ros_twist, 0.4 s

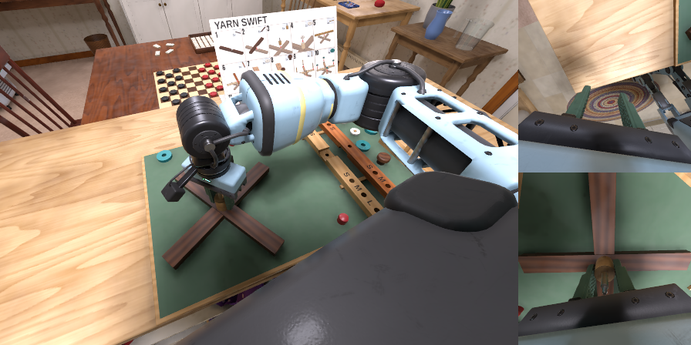R 451 -93 853, 0 0 -100, 83 56 0, 32. L 415 354 1025, 0 0 -100, -63 -77 0, 50. Base. Head -30 51. Camera 192 -38 1267, 54 -32 -78, -51 -86 0

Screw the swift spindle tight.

right_twist: {linear: {x: -0.002, y: 0.001, z: 0.000}, angular: {x: 0.00, y: 0.00, z: -0.10}}
right_gripper: {position: 0.046}
left_twist: {linear: {x: 0.000, y: 0.000, z: 0.000}, angular: {x: 0.00, y: 0.00, z: 0.00}}
left_gripper: {position: 0.050}
cmd_vel: {linear: {x: 0.000, y: 0.000}, angular: {z: 0.000}}
head: {pan: 0.00, tilt: 0.00}
